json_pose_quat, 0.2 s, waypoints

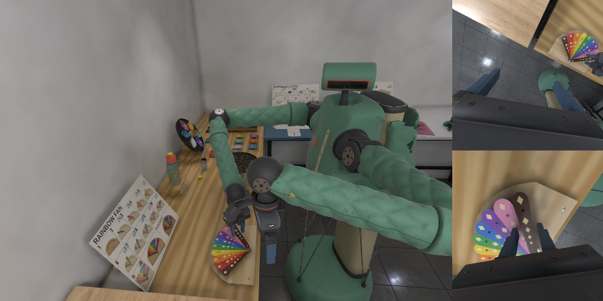R 599 251 54, 0 0 -100, -93 -36 0, 38. L 556 616 382, 0 0 -100, 0 -100 0, 110. Base. Camera 668 1114 934, -5 -88 -47, -99 9 -7
{"right": {"position": [0.599, 0.251, 0.054], "rotation": [0.002, -0.825, 0.565, -0.001], "gripper": 0.038}, "left": {"position": [0.556, 0.616, 0.382], "rotation": [0.000, 1.000, 0.000, -0.001], "gripper": 0.110}, "base": [0.000, 0.000, 0.000]}

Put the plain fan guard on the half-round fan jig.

{"right": {"position": [0.599, 0.250, 0.072], "rotation": [-0.001, -0.825, 0.566, -0.003]}, "left": {"rotation": [0.000, 1.000, 0.000, 0.000]}, "base": [0.000, 0.000, 0.001]}
